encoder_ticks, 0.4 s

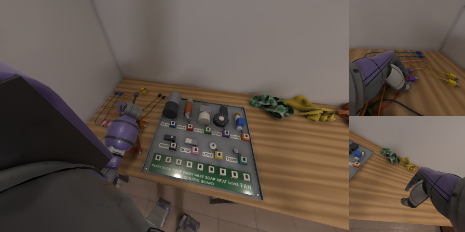R joints 12 56 39 112 64 -96 -1, 368 -477 1123, 0 0 -100, 100 0 0, 13, tips 15 27 124, 15 66 125, 6 44 74, -10 40 66. L joints 9 13 20 97 150 65 -66, 406 510 867, 63 22 -74, 33 -94 0, 13, tips 15 -27 124, 15 -66 125, 6 -44 74, -10 -41 66. Torso joints 518. Base. Head 28 52. Camera 96 35 1406, 54 29 -79, 47 -88 0
2185,2682,2489,3322,2775,955,2035,13,15,27,124,15,66,125,6,44,74,-10,40,66,2152,2191,2274,3157,3754,2783,1292,13,15,-27,124,15,-66,125,6,-44,74,-10,-41,66,518,0,0,2048,2366,2642

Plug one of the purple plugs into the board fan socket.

2185,2682,2489,3322,2775,955,2036,13,15,27,124,15,67,125,6,44,74,-10,40,66,2176,2198,2270,3099,3748,2756,1307,6,15,-32,124,15,-62,125,6,-44,75,-10,-41,66,518,0,0,2048,2365,2642
